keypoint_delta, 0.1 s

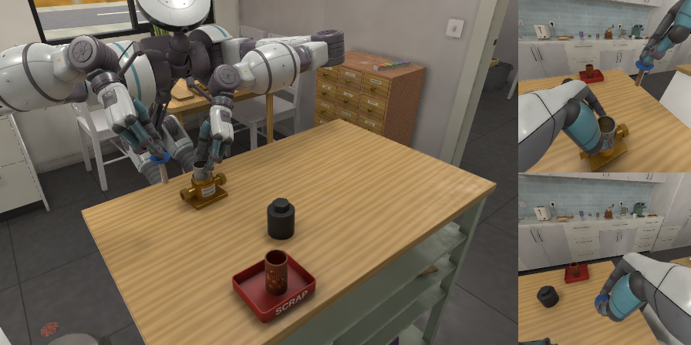R -243 379 732, 50 87 4, 7 1 -100, 3, tips 22 39 153, 25 69 155, 9 56 79. L -170 502 873, -46 84 -27, -52 -1 86, 24, tips 21 -26 153, 23 -87 154, 8 -56 79. Camera 1463, -1 52 85, 100 3 0

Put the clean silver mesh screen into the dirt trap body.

R500499500499500496499500505t503517495i502483494m500499500 L500510500508500487492500513t503482496i502517496m500500500
